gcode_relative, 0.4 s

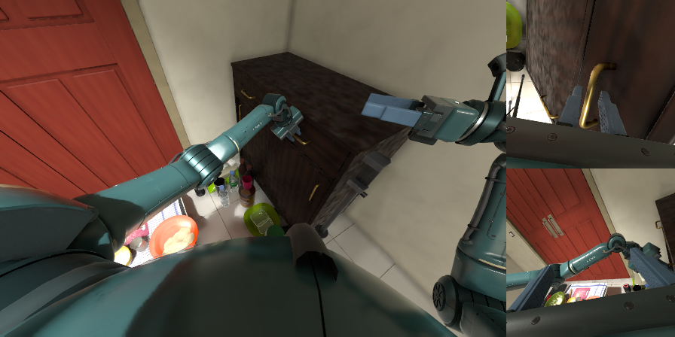R 460 -126 340, 33 94 -7, 91 -34 -25, 110. L 686 -4 70, 42 -41 -80, 57 -57 59, 25. Camera 105 20 504, 63 17 -76, 25 -97 0

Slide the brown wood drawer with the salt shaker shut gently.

T1 G91 G1 X0.0 Y-0.1 Z0.0
T2 G91 G1 X-39.3 Y38.7 Z42.0 A0.0 B0.0 C-0.2 S62.9
